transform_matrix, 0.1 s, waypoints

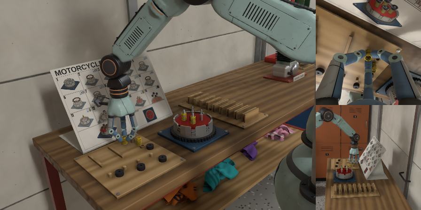R 540 226 879, 0 0 -100, -9 -100 0, 13, tips 0 -15 146, 12 7 146, -13 7 145. Base. Camera -214 694 1334, 72 -59 -37, -65 -75 -6
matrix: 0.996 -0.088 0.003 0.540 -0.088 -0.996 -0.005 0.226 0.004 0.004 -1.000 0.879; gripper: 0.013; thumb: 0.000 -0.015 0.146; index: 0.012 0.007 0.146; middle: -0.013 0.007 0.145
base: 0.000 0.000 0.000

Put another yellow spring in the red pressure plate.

matrix: 0.996 -0.087 -0.002 0.533 -0.087 -0.996 -0.007 0.219 -0.002 0.007 -1.000 0.909; gripper: 0.000; thumb: 0.000 -0.008 0.143; index: 0.004 0.002 0.141; middle: -0.004 0.002 0.141
